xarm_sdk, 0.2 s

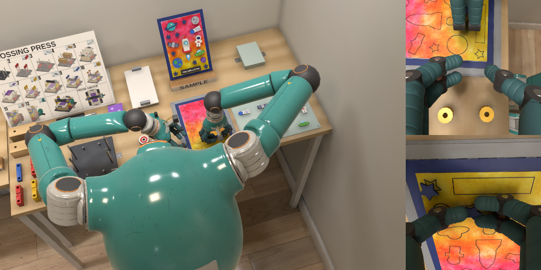R 324 -230 6, 1 0 -100, -4 100 0, 7, tips 0 -15 129, 12 9 131, -12 9 131. L 310 -104 77, 0 -58 -81, -100 0 0, 26, tips 0 22 145, 12 -21 146, -12 -21 146. Base. Camera -483 -23 1381, 52 -10 -85, -26 -96 -4
right.set_servo_cartesian([324.3, -230.3, 6.0, 180.0, 0.3, -177.7])
right.set_gripper_position(45)
right.move_thumb(0.0, -14.9, 129.5)
right.move_index(11.5, 9.3, 130.6)
right.move_middle(-11.5, 8.5, 130.9)
left.set_servo_cartesian([309.8, -103.6, 77.0, 179.7, -35.6, -89.6])
left.set_gripper_position(176)
left.move_thumb(0.0, 22.1, 145.3)
left.move_index(11.5, -20.7, 146.4)
left.move_middle(-11.5, -21.5, 146.5)
base.move(0.0, 0.0, 0.0)

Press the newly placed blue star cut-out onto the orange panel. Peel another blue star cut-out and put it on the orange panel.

right.set_gripper_position(77)
right.move_thumb(0.0, -17.9, 128.5)
right.move_index(11.5, 12.3, 130.6)
right.move_middle(-11.5, 11.5, 130.9)
left.set_servo_cartesian([309.8, -103.6, 76.9, 179.7, -35.6, -89.6])
left.set_gripper_position(180)
left.move_thumb(0.0, 22.3, 145.1)
left.move_index(11.5, -21.4, 146.3)
left.move_middle(-11.5, -21.8, 147.1)
base.move(0.2, -0.1, 0.0)
